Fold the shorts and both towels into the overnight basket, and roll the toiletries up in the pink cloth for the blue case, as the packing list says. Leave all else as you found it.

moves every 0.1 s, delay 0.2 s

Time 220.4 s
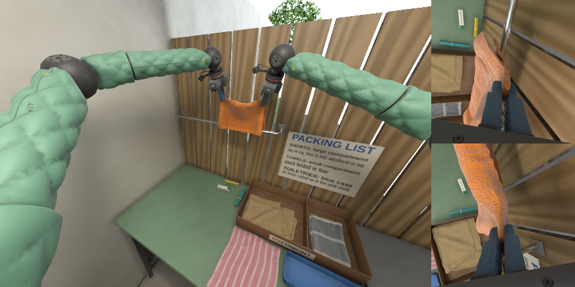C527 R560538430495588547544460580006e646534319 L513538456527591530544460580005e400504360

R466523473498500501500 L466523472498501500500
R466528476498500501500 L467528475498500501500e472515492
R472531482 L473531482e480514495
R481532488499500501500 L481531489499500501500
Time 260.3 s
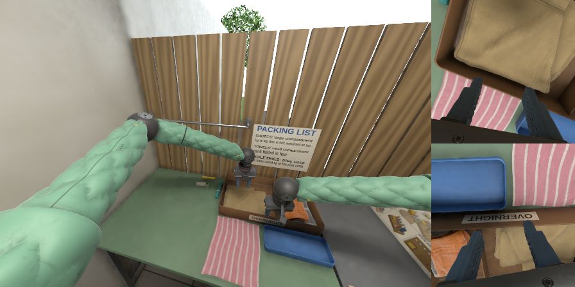C527 R572654366501598521400500505051e673556296 L544655413500600500600500495050e432548380

R504496487499510501500 L480496510500503497500
R505497486499512501497 L480497511500503497500
R509499487498513501500 L481500514500504498500
R512500488497514502500 L483503517499504498500
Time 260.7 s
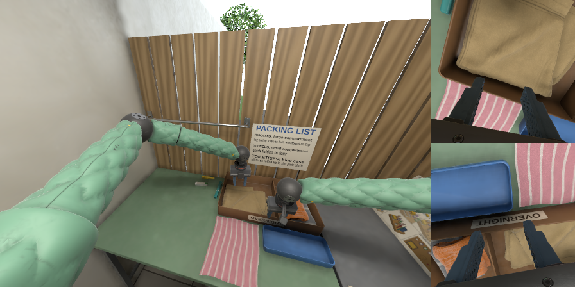C527 R573654362502598519401499517051e674556292 L537655416503600500600497492047e425549378

R513501487497515503500 L483505518499504497497
R512501486498515502500 L481506518500504497496
R512500484498516502500e507503489 L479505519500505497500e492513499
R510499483497517502500 L480504518500505496500e493513499
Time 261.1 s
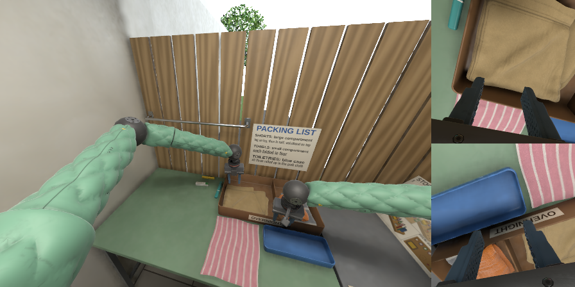C527 R579655357502599515407497537051e678558286 L530656424507600498599493486044e419552378

R510499482497518502500 L479506519499505496500
R510500482497519503497 L480508520499505496496
R511501482497519503500 L481509520500505496500
R510501483497519504500 L482509520500505496500
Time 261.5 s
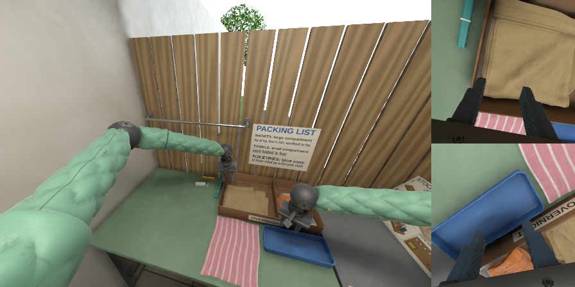C527 R584655350502599510420496560045e682559280 L522660432512599496597488479039e413556377

R509501482497519504500 L482512521
R508501482497518504500 L483512521500502499500
R508502481497519505500e507504483 L482516522
R507502482497518505500 L483518522500500500497
